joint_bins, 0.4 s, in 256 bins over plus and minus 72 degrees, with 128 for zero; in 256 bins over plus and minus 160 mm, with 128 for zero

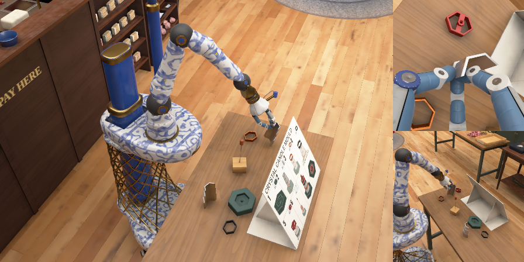R joints -59 15 -24 123 -33 11 139, 488 259 110, 56 16 -82, 32 -95 4, 0, tips 0 -12 144, 4 1 144, -5 1 147. Torso joints 512. Base. Camera 1087 -1041 1387, -45 57 -68, 80 60 -3

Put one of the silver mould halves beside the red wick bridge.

85 150 81 134 122 98 155 41 128 128 128 128 128 128 128 128 128 128 128 128 128
